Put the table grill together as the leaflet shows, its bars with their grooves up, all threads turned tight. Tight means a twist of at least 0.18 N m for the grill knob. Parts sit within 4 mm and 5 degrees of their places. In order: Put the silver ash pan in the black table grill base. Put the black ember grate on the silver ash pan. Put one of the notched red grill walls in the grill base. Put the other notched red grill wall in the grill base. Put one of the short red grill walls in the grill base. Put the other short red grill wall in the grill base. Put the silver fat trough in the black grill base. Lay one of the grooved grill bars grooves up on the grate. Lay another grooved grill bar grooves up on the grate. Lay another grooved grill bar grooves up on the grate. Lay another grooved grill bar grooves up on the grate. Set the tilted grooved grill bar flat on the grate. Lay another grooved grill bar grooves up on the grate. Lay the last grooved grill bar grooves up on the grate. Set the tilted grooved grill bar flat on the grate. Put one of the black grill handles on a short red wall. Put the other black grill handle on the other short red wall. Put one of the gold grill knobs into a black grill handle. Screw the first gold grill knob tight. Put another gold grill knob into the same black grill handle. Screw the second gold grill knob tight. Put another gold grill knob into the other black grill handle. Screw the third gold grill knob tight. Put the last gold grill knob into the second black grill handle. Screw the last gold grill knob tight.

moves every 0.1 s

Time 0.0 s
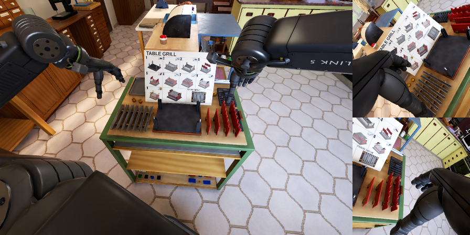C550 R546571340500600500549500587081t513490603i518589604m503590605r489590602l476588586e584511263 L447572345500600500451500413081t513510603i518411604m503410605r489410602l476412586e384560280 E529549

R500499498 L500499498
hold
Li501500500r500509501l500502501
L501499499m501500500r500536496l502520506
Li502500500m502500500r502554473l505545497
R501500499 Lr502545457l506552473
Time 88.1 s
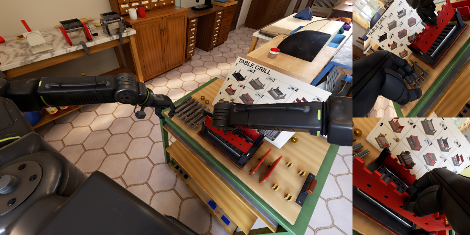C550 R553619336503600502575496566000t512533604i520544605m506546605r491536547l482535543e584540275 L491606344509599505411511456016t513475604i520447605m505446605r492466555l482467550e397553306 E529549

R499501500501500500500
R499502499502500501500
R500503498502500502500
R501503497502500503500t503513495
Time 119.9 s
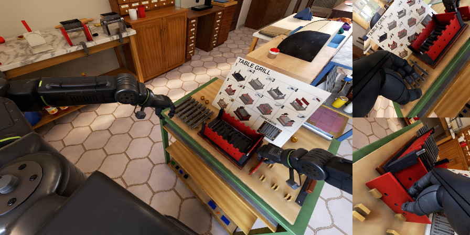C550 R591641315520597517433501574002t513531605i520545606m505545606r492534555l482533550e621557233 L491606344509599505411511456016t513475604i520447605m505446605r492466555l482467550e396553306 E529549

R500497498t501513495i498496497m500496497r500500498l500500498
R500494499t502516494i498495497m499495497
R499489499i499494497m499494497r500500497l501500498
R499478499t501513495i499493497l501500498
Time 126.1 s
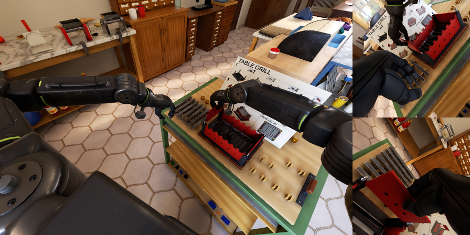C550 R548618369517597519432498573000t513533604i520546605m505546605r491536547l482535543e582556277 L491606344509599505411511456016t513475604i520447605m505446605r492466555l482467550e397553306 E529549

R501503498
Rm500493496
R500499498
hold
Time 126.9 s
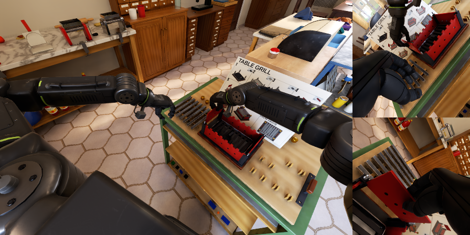C550 R548620368518596520432498573000t513533604i520546605m505545605r491536547l482535543e582557277 L491606344509599505411511456016t513475604i520447605m505446605r492466555l482467550e397553306 E529549

R500515497
R500520497
R500522498
R500522498
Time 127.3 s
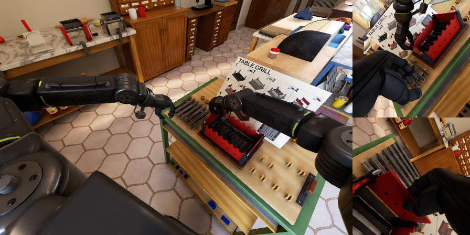C550 R548627368519596521432498573000t513533604i520546605m505545605r491536547l482535543e581561277 L491606344509599505411511456016t513475604i520447605m505446605r492466555l482467550e397553306 E529549

R500521498
R500517497e492511502
R500512497
R501507498
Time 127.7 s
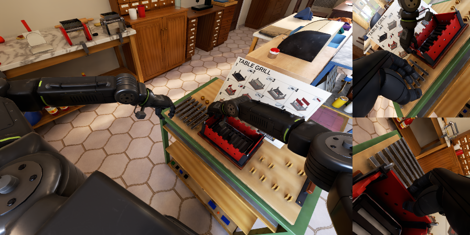C550 R548634368519596521432498573000t513533604i520546605m505546605r491536547l482535543e579565277 L491606344509599505411511456016t513475604i520447605m505446605r492466555l482467550e397553306 E529549

R501505498
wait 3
R500500498t501506498i499496499m500496499
Rt500499500i500499500m500499500
Ri500501500m500501500
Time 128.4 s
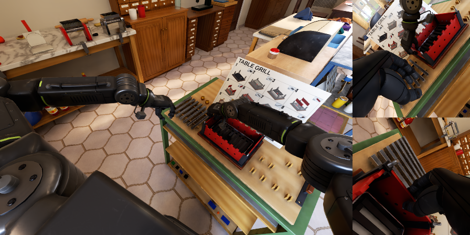C550 R548636368519596521432497573002t513532604i521546606m506546606r491536547l482535543e578567277 L491606344510599505411511456016t513475604i520447605m505446605r492466555l482467550e397553306 E529549

Rt500499500i500502500m500502500
Rt500498500i500502500m500502500
Rt500497500i500503500m500503500
Rt500493500i500506500m500506500r500500502l500498502
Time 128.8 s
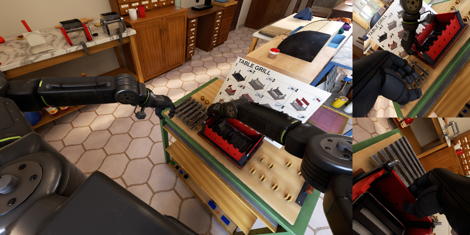C550 R548636368519596521432498573007t512530604i520549606m506549605r491536547l482535543e578567277 L491606344509599505411511456016t513475604i520447605m505446605r492466555l482467550e397553306 E529549

Rm500506500r500499503l500499502
Rr500498504l500498505
Rr500499504l500500503
Rr500500503
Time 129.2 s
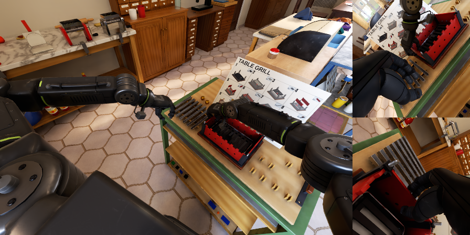C550 R548636368519596521432498573017t512525604i521554606m506555605r492534552l481533547e578567277 L491606344509599505411511456016t513475604i520447605m505446605r492466555l482467550e397553306 E529549

Rr500500503l501500501
R500490498i499501500l501500501
R500475498r500500502l500500501
R505461491500501500500l500500501
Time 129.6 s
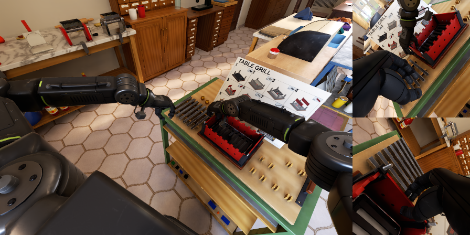C550 R548631368519596521432498573018t513524604i520555606m506555606r492534555l482534548e579565277 L491606344510599505411511456016t513475604i520447605m505446605r492466555l482467550e397553306 E529549

R512455481500503502500r500500501l500500501
R521461467499506503500
R528473456499509505500
R533483449499510505500
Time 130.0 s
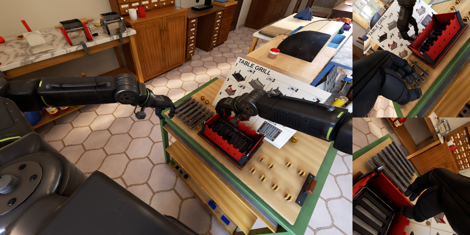C550 R555619357518596520438495578018t513524604i520555606m506555606r492534555l482533549e593551271 L491606344510599505411511456016t513475604i520447605m505446605r492466555l482467550e397553306 E529549

R534489445499511506500
R535491444498511506500
R534492445498511506500
R534491445498511506500e537495450
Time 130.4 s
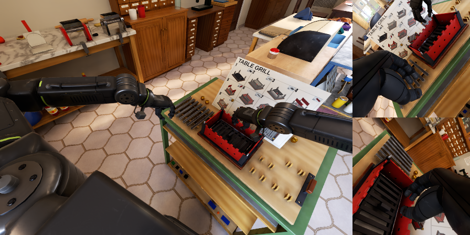C550 R567616339513598517449492586018t513524604i520555606m506555606r492534555l482533549e609546255 L491606344510599505411511456016t513475604i520447605m505446605r492466555l482467550e396553306 E529549

R535491445498511505500e534495446
R535491445498511505500e529496445
R535491446498511505500e526497441
R534492446498511506500e521499440
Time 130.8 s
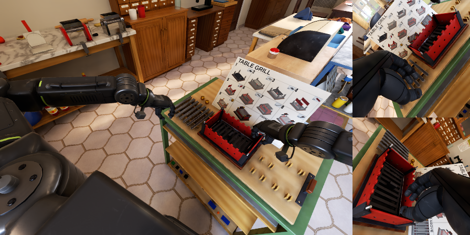C550 R579612320510598515462490592018t513524604i520555606m506555606r492534555l482533549e620545236 L491606344510599505411511456016t513475604i520447605m505446605r492466555l482467550e396553306 E529549

R535492445498511506500e517500436
R535492445498511506500e513501432
R535491445498511505500e507502433
R534491446498511505500
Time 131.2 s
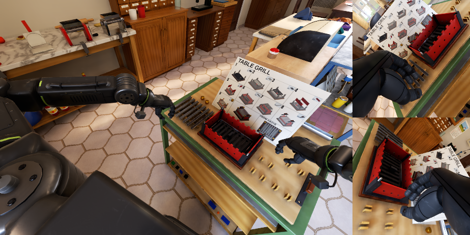C550 R591609301505599513475489596018t513524604i520555606m506555606r492534555l482533549e626545212 L491606344510599505411511456016t513475604i520447605m505446605r492466555l482467550e396553306 E529549

R534491446498510505500
R532492448499510505500
R530493453499509505500
R522495464499507504500
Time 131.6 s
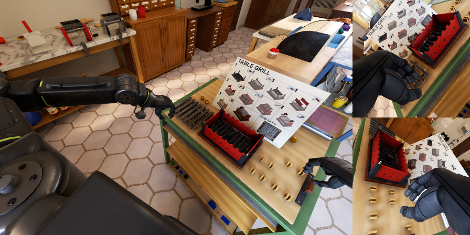C549 R602607284500599512487488598018t513524604i520555606m506555606r492534555l482533549e623550188 L491606344510599505411511456016t513475604i520447605m505446605r492466555l482467550e396553307 E529549

R513497479
hold
R501500498
hold
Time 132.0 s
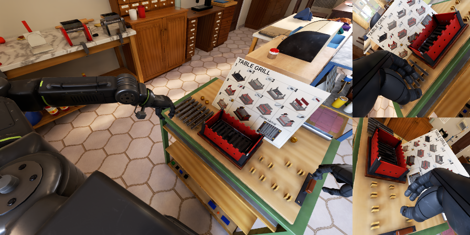C549 R604606281499599511489489599018t513524604i520555606m506555606r492534555l482533549e621552181 L491606344509599505411510456016t513475604i520447605m505446605r492466555l482467550e397553307 E529549

hold
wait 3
R499500500
hold
hold
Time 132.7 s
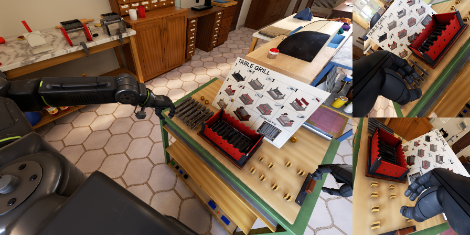C549 R604606281499599511489489599018t513524604i520555606m506555606r492534555l482533549e621551181 L491606344509599505411510456016t513475604i520447605m505446605r492466555l482467550e396553307 E529549

hold
hold
B499494501
B498483503
B497470504
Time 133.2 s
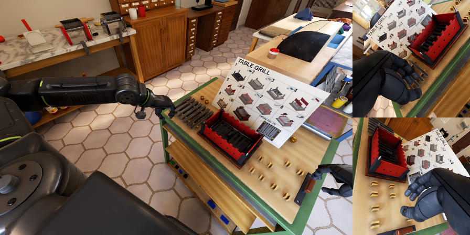C550 R605606281499599510489490599018t513524604i520555606m506555606r492534555l482533549e623551180 L491606344510599504411511456016t513475604i520447605m505446605r492466555l482467550e398553306 E530549

B496459506
B495449507
B494442508
B494438509
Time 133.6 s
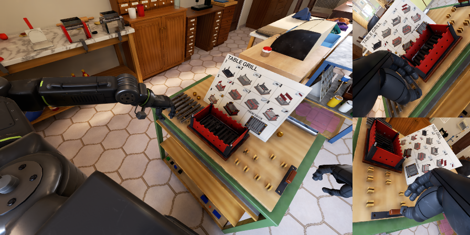C550 R604606281499599511489489599018t513524604i520555606m506555606r492534555l482533549e621552181 L491606344509599505411511456016t513475604i520447605m505446605r492466555l482467550e397553307 E529549

B494436509
B494436509
B494439509
B494444508
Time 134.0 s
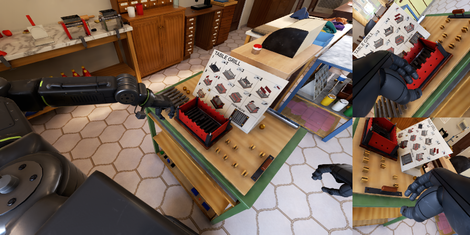C549 R604606281499599511489489599018t513524604i520555606m506555606r492534555l482533549e621552182 L491606344509599505411510456016t513475604i520447605m505446605r492466555l482467550e396553307 E529549

B495452507
B496462505
B498474504
B499486502
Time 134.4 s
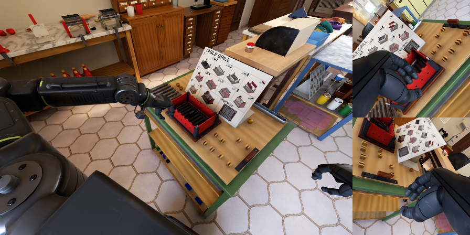C549 R604607282499599511489489599018t513524604i520555606m506555606r492534555l482533549e620551183 L490606345509599505411510456016t513475604i520447605m505446605r492466555l482467550e395553308 E529549

B500493501
B500489501
B500479502
B501467504
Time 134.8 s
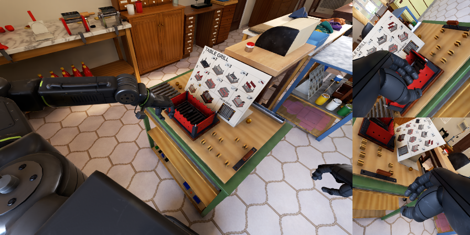C550 R605606281500599510489490599018t513524604i520555606m506555606r492534555l482533549e623551180 L491607344510599504411511456016t513475604i520447605m505446605r492466555l482467550e399553305 E530549

B501457505
B501448506
B501441507
B502437507
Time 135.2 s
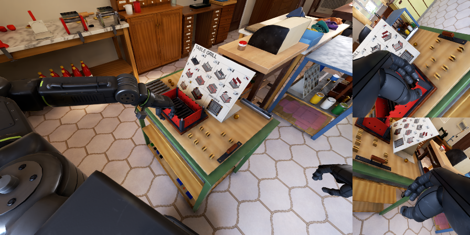C549 R604606281499599511489489599018t513524604i520555606m506555606r492534555l482533549e621552181 L491606344509599505411511456016t513475604i520447605m505446605r492466555l482467550e397553307 E529549

B502435507
B502434507
B502435508
B502439507
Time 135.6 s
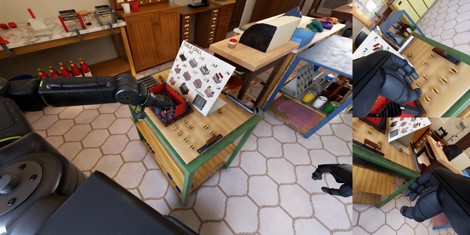C549 R604606281499599511489489599018t513524604i520555606m506555606r492534555l482533549e621552182 L491606344509599505411510456016t513475604i520447605m505446605r492466555l482467550e396553307 E529549

B501445506
R498499500 B501453505
B501462505
B501472504
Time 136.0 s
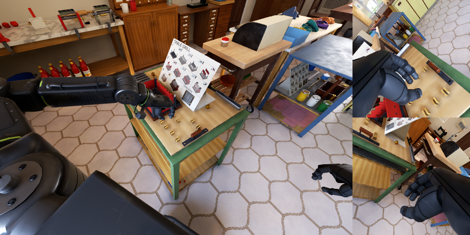C549 R604607281499599511489489599018t513524604i520555606m506555606r492534555l482533549e620552182 L490606344509599505411510456016t513475604i520447605m505446605r492466555l482467550e395553307 E529549

B500482502
B501492501
B507495501
B516491502
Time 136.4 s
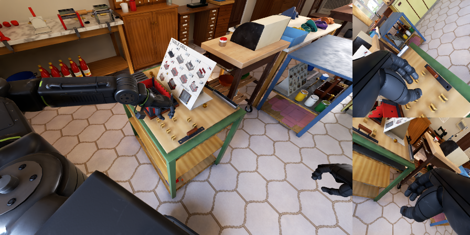C549 R604606282499599511489489599018t513524604i520555606m506555606r492534555l482533549e622552183 L491606345510599505411511456016t513475604i520447605m505446605r492466555l482467550e397553308 E529549

B526484504
B535478505
B543472506
B550468507
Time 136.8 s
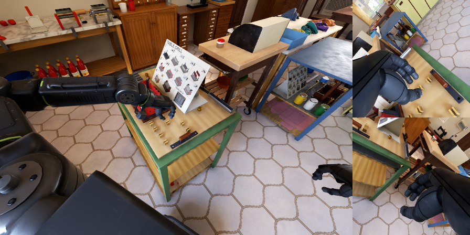C549 R605606281499599511489489599018t513524604i520555606m506555606r492534555l482533549e622552182 L491606344510599505411511456016t513475604i520447605m505446605r492466555l482467550e397553307 E529549

B555466509
B557465509
B557464509
B556465508
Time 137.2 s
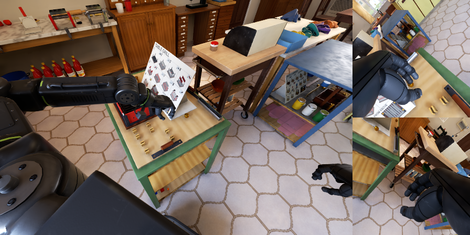C550 R604607281499599511489489599018t513524604i520555606m506555606r492534555l482533549e621551181 L491606344509599505411510456016t513475604i520447605m505446605r492466555l482467550e397553307 E529549

B553466508
B548470507
B541474506
B533479505
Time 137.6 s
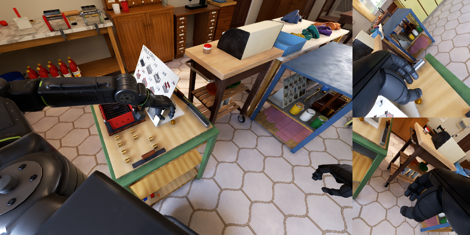C550 R604607281499599511489489599018t513524604i520555606m506555606r492534555l482533549e620552181 L490606344509599505411510456016t513475604i520447605m505446605r492466555l482467550e395553306 E529549

B523485504
B513492502
hold
hold
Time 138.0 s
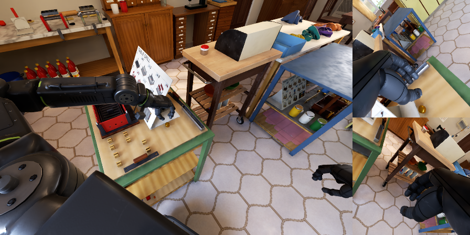C550 R604607281499599511489489599018t513524604i520555606m506555606r492534555l482533549e620552180 L490606344509599505411510456016t513475604i520447605m505446605r492466555l482467550e395553306 E529549

hold
hold
hold
hold
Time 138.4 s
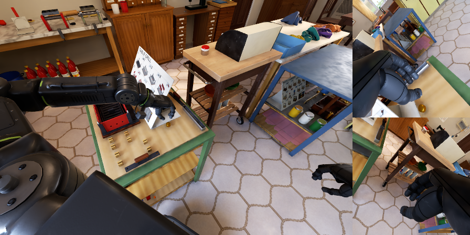C549 R604606281499599511489489599018t513524604i520555606m506555606r492534555l482533549e621551182 L491606344509599505411510456016t513475604i520447605m505446605r492466555l482467550e397553307 E529549

hold
hold
hold
hold
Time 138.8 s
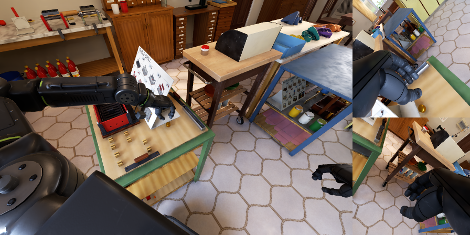C549 R604606281499599511489489599018t513524604i520555606m506555606r492534555l482533549e621552182 L491606344509599505411511456016t513475604i520447605m505446605r492466555l482467550e397553307 E529549

hold
L510509510500499503500
L520520522500498506500t501496499i499502499m500502499l500500499
L531530533501497510500t500499500i500501500m500501500l500501500
